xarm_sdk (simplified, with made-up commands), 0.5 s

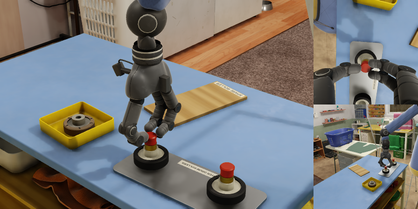R 632 -323 77, 0 0 -100, 98 18 0, 16, tips 0 -22 156, 15 15 158, -15 17 158. Base. Camera 21 -1044 654, 58 66 -47, 74 -67 -2
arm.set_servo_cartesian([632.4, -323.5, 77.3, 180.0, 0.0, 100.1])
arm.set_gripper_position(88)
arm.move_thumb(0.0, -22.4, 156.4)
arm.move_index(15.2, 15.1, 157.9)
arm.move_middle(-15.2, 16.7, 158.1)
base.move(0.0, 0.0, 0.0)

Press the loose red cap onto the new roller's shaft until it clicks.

arm.set_servo_cartesian([631.6, -324.5, 81.6, 180.0, 0.0, 100.1])
arm.set_gripper_position(2)
arm.move_thumb(0.0, -18.3, 158.1)
arm.move_index(15.2, 13.6, 159.2)
arm.move_middle(-15.2, 14.6, 158.5)
